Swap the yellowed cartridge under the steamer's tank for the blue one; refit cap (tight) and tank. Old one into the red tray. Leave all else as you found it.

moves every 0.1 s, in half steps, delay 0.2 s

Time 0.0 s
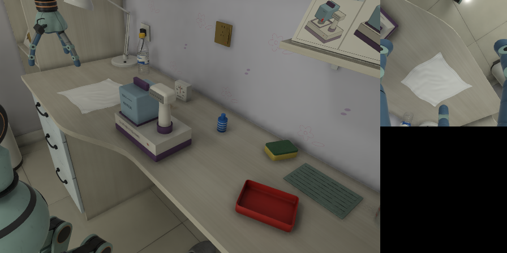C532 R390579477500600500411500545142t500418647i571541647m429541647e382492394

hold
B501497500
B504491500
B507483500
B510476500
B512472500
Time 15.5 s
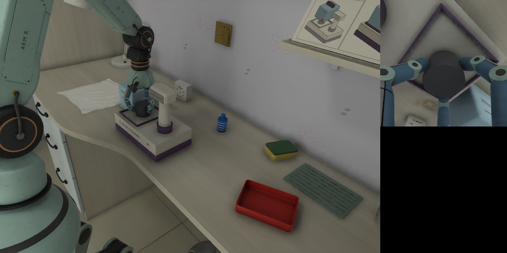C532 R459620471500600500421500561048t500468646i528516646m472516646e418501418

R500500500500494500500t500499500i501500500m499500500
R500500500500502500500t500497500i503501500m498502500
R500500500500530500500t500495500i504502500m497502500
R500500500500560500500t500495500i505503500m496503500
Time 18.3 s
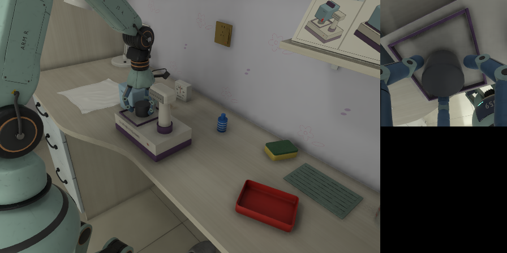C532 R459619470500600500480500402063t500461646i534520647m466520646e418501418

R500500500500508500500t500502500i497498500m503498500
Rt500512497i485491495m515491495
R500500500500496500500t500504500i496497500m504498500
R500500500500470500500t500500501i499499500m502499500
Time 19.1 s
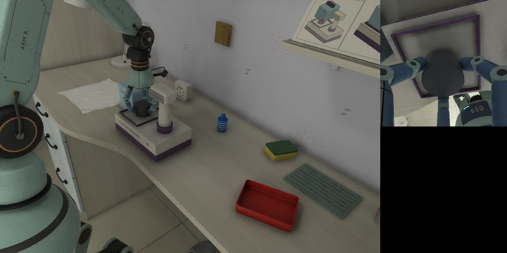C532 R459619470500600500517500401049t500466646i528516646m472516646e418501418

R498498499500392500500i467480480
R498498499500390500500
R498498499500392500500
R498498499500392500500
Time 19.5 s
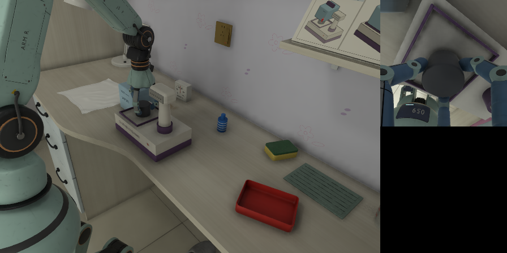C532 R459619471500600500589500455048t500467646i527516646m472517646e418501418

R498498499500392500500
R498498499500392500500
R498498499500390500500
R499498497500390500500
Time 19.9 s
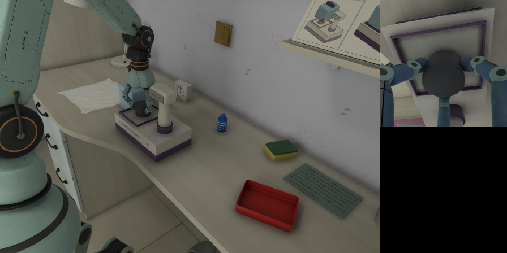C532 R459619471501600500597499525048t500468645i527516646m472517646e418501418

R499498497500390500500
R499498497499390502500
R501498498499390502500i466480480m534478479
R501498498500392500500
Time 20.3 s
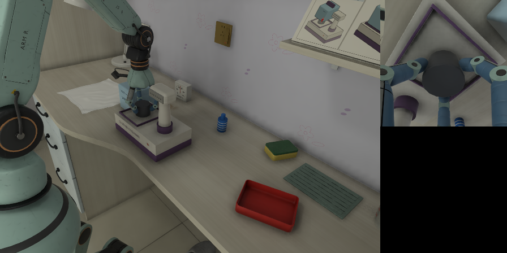C532 R459619471500600500536500593048t500468645i527517646m472517646e418501418

R499498497500392500500
R501498498500392500500
R501498498500394500500
R501498498500406500500
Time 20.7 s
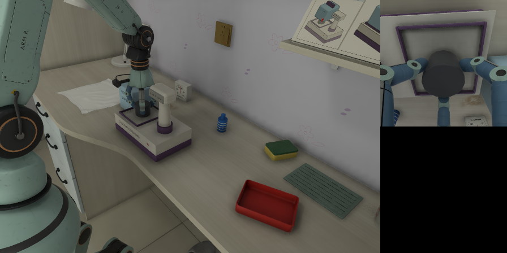C532 R459619471500600500465500594048t500468645i527517646m472516646e418501418

R501498498500428500500
R501498498498460499500
hold
R501498498500498500500
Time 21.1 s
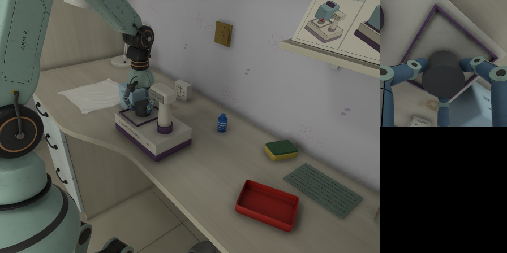C532 R459619471500600500421500562048t500468645i527517646m472516646e418501418

hold
Ri468479480m535479479
Rt500521492i475483487m527484486
R501498498500498500500t500507498i491494497m510494497
R501500498500494500500t500499500i501501500m499500500
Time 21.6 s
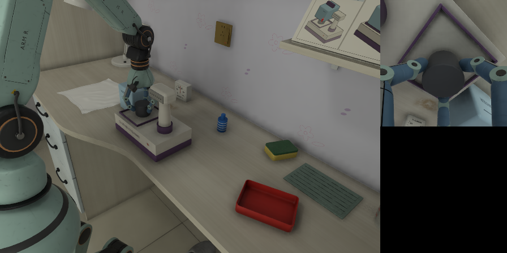C532 R459619471500600500421500561049t500467645i527517646m472517646e418501418

Rt500497500i502502500m498501500
R500500500500504500500t500496500i503501500m497502500
R500500500500530500500
R500500500500558500500t500499500
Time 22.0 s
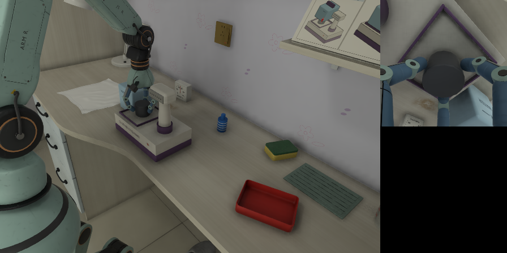C532 R459619470500600500420500560055t500464646i529519646m468518646e418501417

R500500500500584500500t500499500i503501500m499501500
R500500500500602500500m499501500
R500500500500608500500t500498501i503501501
R500500500500608500500
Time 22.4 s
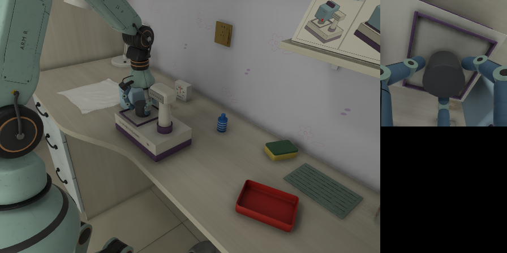C532 R459619470500600501477500597060t500462646i532520646m467519646e418501417

R500500500500610500500
R500500500500610500500m499500500
R500500500499608502500
R500500500499610502500
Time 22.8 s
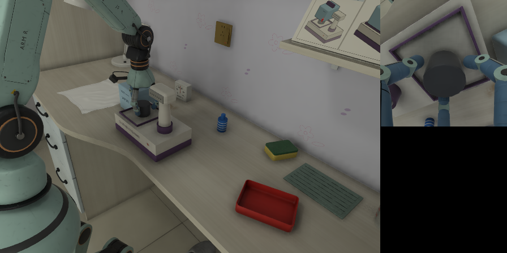C532 R459619470501600500557499582062t500461647i534520647m466520646e418501417

R502500501500610500500
R500500500501610498500
R500500500500608500500
R500500500500608500500
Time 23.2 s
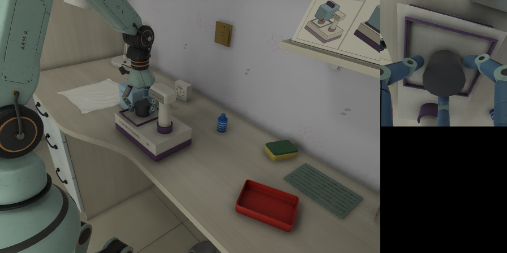C532 R459619470501600500597499522063t500461647i534520647m466520646e418501418

R500500500500610500500
R500500500500608500500
R500500500500608500500
R500500500500610500500
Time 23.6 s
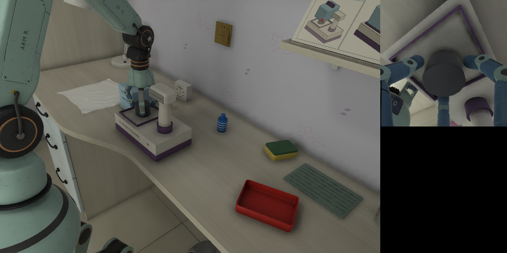C532 R459619470500600500576500435063t500461647i534520647m466520646e418501418

R500500500500608500500
R500500500500606500500
R500500500500590500500
R500500500500572500500
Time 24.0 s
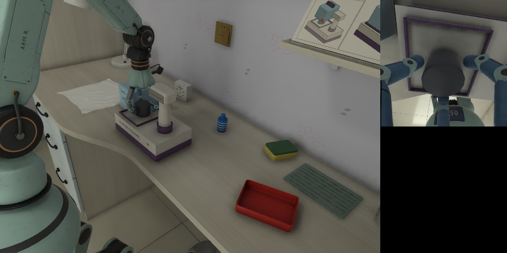C532 R459619470500600500514500401063t500461647i534520647m466520646e418501418

R500500500500540500500
R500500500500514500500
hold
hold
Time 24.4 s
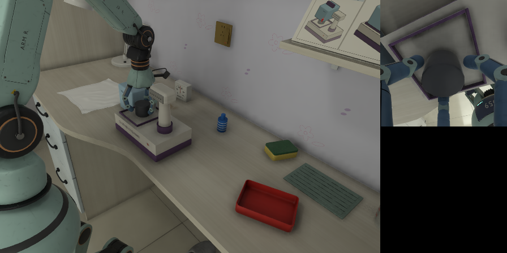C532 R459619470500600500479500402063t500461647i534520647m466520646e418501418

R500500500500502500500t500506500i496497500m505497500
R500500500500506500500t500510500m509495500
Rt500505500i495497500
R500500500500498500500t500499500i495497500m499500500
R500500500500472500500i495497500
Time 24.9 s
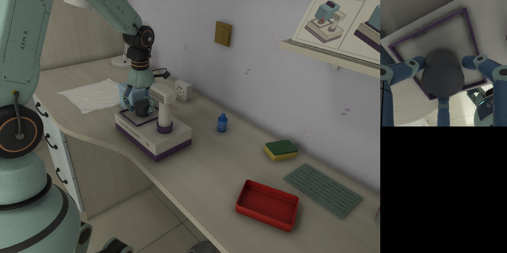C532 R459619471500600500477500403053t500466647i531518647m470517647e418501418

R500500500500442500500t500509498i493495498m509495498
R500500500501416498500t500522493i480487491m524487491
R499500502501398498500t500531487i468479481m535480481
R500498500500392500500t500532485i466478478m535479479
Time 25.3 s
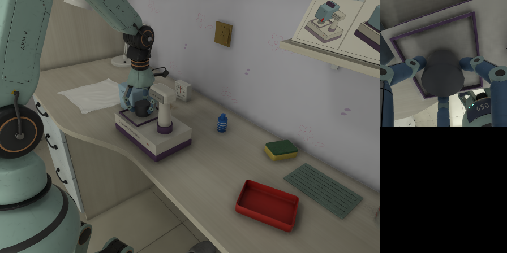C532 R459619470500600501517500401050t500466647i527517647m472516646e418501417

R500498500500390500500t500529487i468478480m532480481
R500498500500390500500t500528488i469479481m531481482
R500498500500392500500t500527489i471479482m530481483
R500498500500390500500t500526489i471479483
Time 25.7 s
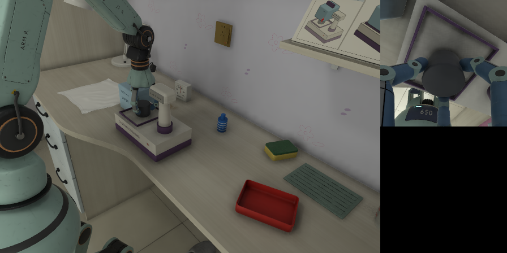C532 R459619471500600500584500446048t500467646i527518647m473516646e418501418

R500498500500390500500m529482484
R500498500500392500500
R498498499500390500500
R498498499500392500500i472479483
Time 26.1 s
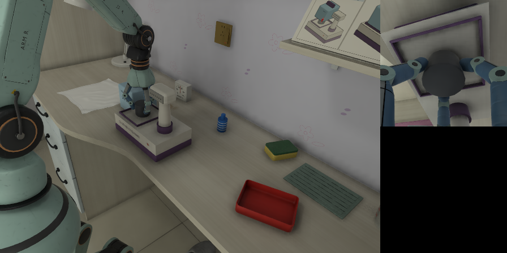C532 R459619471500600500599500516048t500467646i527518647m473516646e418501418

R498498499500392500500
R498498499500390500500
R498498499500390500500
R498498499500390500500i473478483m528481484
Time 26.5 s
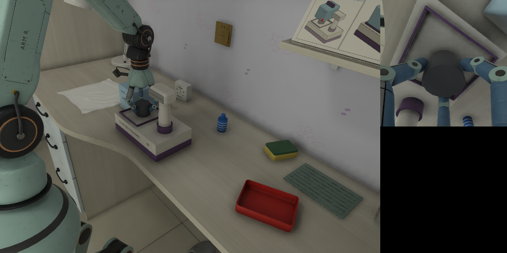C532 R459619471501600500546500589048t500467646i527518647m473516646e418501417

R499496497500392500500
R499496497500392500500
R499494497500394500500
R499494497500408500500
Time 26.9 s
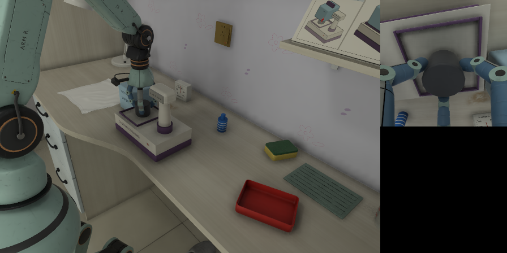C532 R459619471501600500474500597048t500467646i527517647m473516646e418500417

R501494498500428500500
R501494498500458500500i473477483m529481484
hold
hold
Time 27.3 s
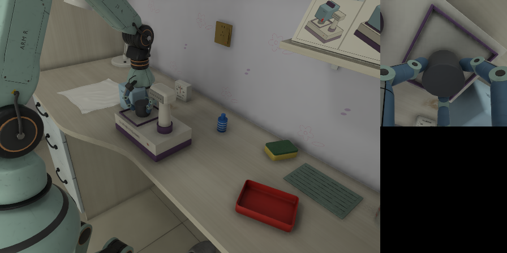C532 R459618471500600501422500562048t500467646i527517646m473516646e418500417

hold
R498480499
R498460499
R495456501
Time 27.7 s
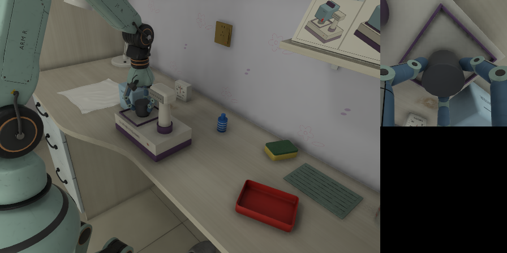C532 R459616471500600501421500562048t500467646i528516646m473516646e417500416

R484460507499504502500t500528489i472477482m529480483
R464470513497510501500
R444482520498516499500
R425494525500522500500
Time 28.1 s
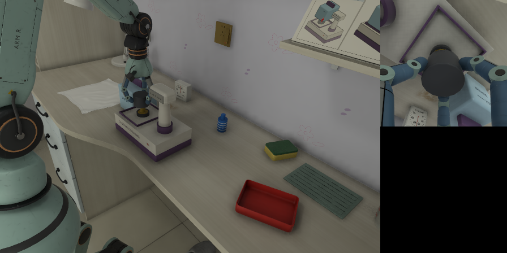C532 R455607472500600500424500565048t500466647i528515646m473515646e413497412

R413506529500526500500m527480484
R409520527501528503500
R411534524501530503500
R418550521499528502500
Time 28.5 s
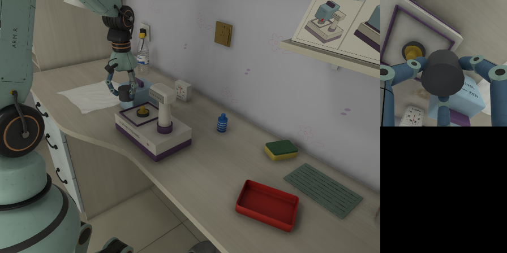C532 R436609478501600500437501578048t500466647i528515646m474515646e410497412

R425564516499526502500t500528489i472479483m526481485
R440576511502522501500
R456580504502518501500
R471576501501514503500
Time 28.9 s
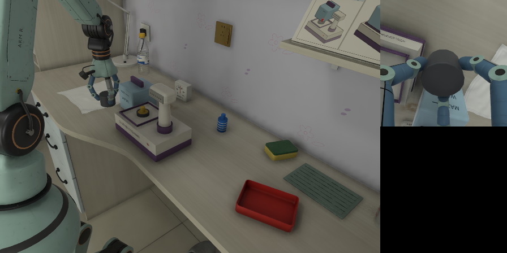C532 R421622482501600499454501589048t500466647i528515646m473515646e409500420

R487564502501508503500
R496544500
R499526497
R501512498m525480485
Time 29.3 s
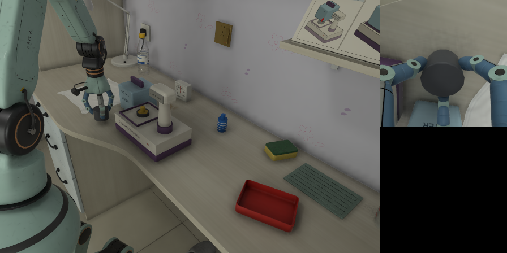C532 R416636483500600499460501592048t500466647i528515646m473515646e410505430

R500504500
hold
hold
R500498500t500522492i478484489m520485490
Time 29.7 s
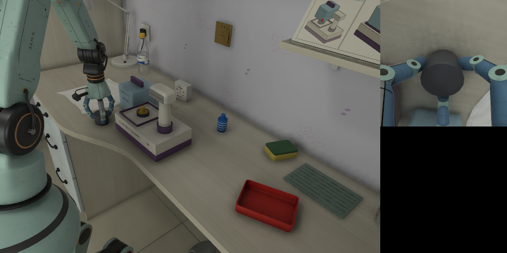C532 R416638483500600500460500592048t500466647i528515646m473514646e410506431

R500496500t500508498i492494498m507495498
Rt500499500i501500500m499500500
R500496500t500497500i503501500m497501500
R500482500t500496500i504502500m496502500
R500466500500502500500t500495500i506504500m494504500
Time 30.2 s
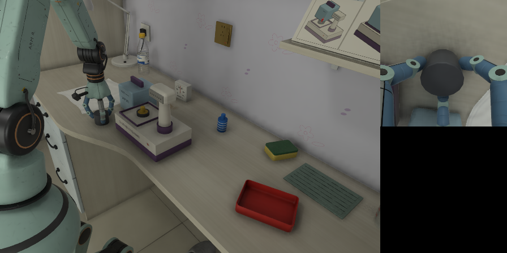C532 R416637483500600500460500592052t500464647i529516647m472515646e410505431

R505446496500504500500t500497499
R515430490500506500500t500499499i502502499
R536428479498512499500t500501500i500501500
R560434470498516499500
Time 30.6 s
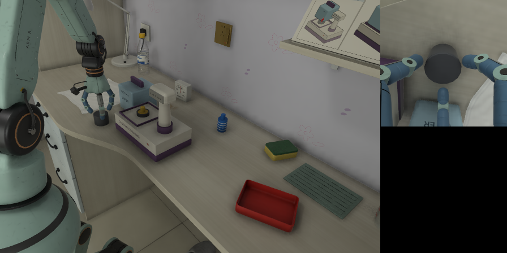C532 R418626482500600500463500593064t500459646i535520647m466519646e409501422

R578444472500518500500
R591454477500520500500
R600468485498520499500
R601478491498518499500
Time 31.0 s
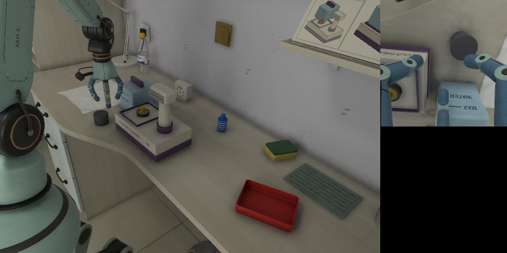C532 R431614476499600500474500596064t500460647i535520647m465519646e409497411

R594492491498516499500
R582504488499512497500
R557510487499506497500
R535512488499504497500
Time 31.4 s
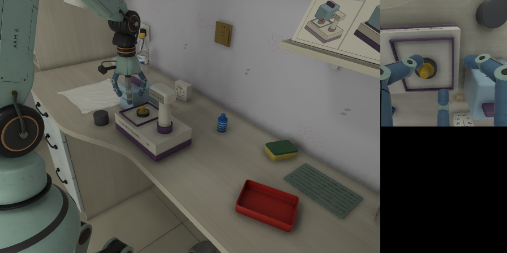C532 R454610472499600500487500599064t500460647i534520647m465519646e414498413

R517508491
hold
R500500500500500500500
hold
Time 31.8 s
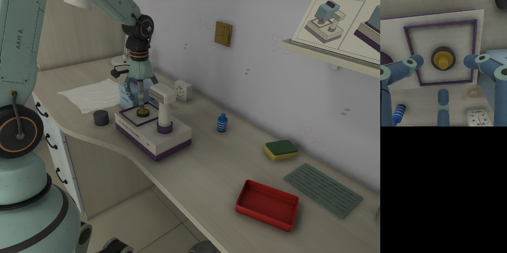C532 R459612470500600500489500599064t500460647i534520647m465519646e416499414

hold
R500510500t500507500i495497500m505498500
R501520498t500513500i489494500m510495500
R501524498t500513500i489494500m510495501
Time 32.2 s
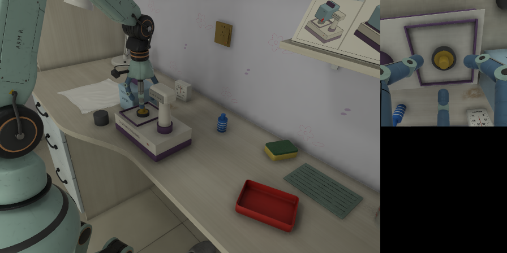C532 R459613470500600500489500599058t500464647i532519647m467519646e416499415

R501524498t500513500i489494500m510494501
R498522499t500513500i489493500m510494500
R498520499t500513500i489493500m512493500
R500514500t500506499i490494499m512493499
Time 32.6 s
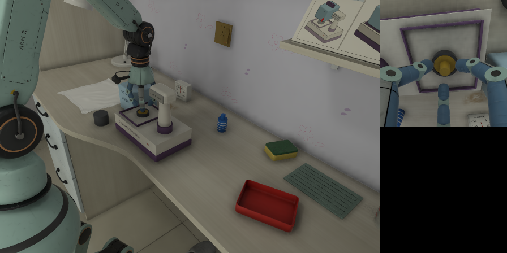C532 R459618470500600500489500599031t500479647i520512647m478513647e418500417

R500508500t500505499i494497499m506497499
Rt500502499i498499499m502499499
Rt500508497i491495495m509495495
Rt500514493i482490489m518490489
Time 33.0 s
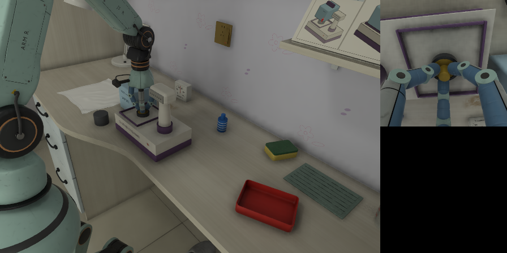C532 R459620470500600500489500599014t500487646i513508647m486508647e418501418

R500498500t500518490i477487484m523487484
R500482500i478487485
R502462501t500516491
R500442500
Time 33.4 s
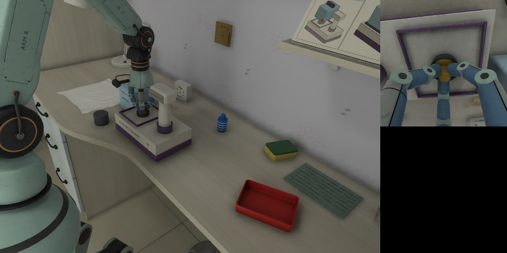C532 R459617470500600500489500599011t500488646i512507646m487507646e418500417

R502428501i478488485
R510418506
R523420512500502500500
R545426515
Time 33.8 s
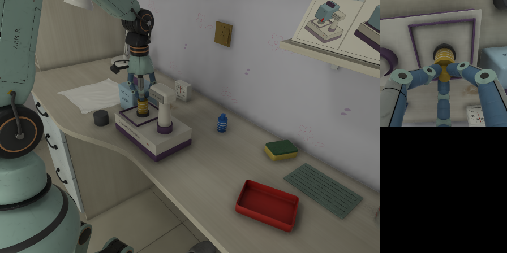C532 R460601471500600500489500599011t500488646i512507646m487507646e414497411

R567436512500502500500
R583454498500504500500
R592468483500504500500
R591482466500504500500t500517490i477488485
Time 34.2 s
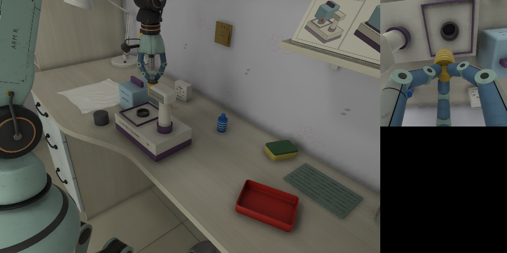C532 R476588471500600500492500600011t500488646i512507646m487507646e417498412

R585494451498504499500
R579504438499506497500
R573508432501506498500
R568512426500506500500
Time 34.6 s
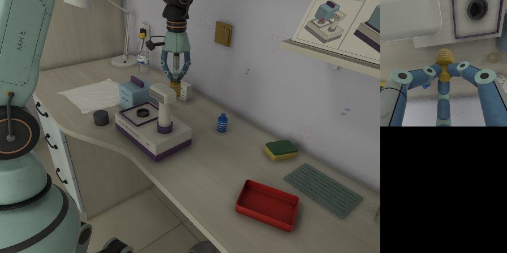C532 R494587459500600500496500600010t500489646i512507646m487507646e424501413

R565516422498506499500
R562518420
R560520419499506497500
R557520417499506497500
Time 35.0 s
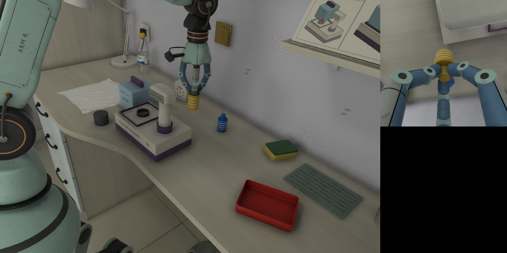C532 R508591442500600500499500600010t500489646i512507646m487507646e431502410

R555522416498506499500
R554522418498506499500
R556524419498506499500
R557524417500506500500i476489484m523487485
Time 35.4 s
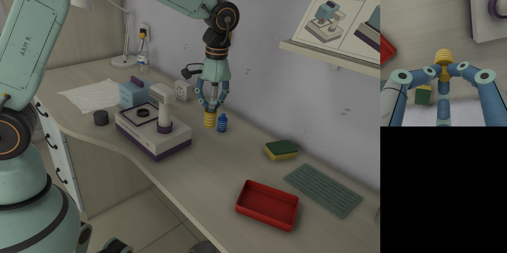C532 R520595423500600500504500600010t500489646i512507646m487507646e438505407

R555524416500506500500
R554524418498506499500
R555526421
R559528421498504499500
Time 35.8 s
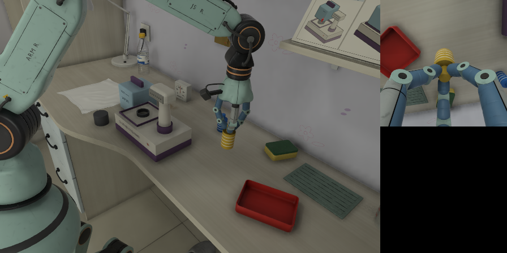C532 R531600407499600500508500600010t500489646i512507646m487507646e449510401

R560528424499506497500
R562530428
R563532433498504499500
R558534446
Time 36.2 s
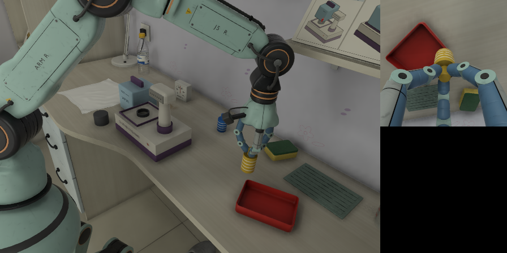C532 R544607389500600500511500599010t500489645i512507646m487507646e461518394

R549534462501502498500
R531532479501502498500
R514528492
R505516499
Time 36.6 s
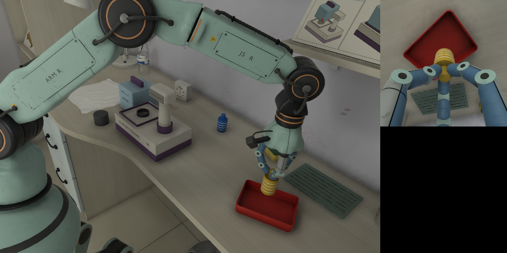C532 R554615380500600500513500599010t500489645i512507646m487507646e471528389

R500504500
hold
hold
R500516500
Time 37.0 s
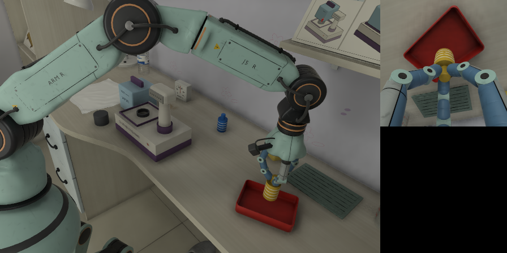C532 R554616379500600500513500599010t500489645i512507646m487507646e471529389

R500530500
R500536500
R500534500m524488485
R500526500
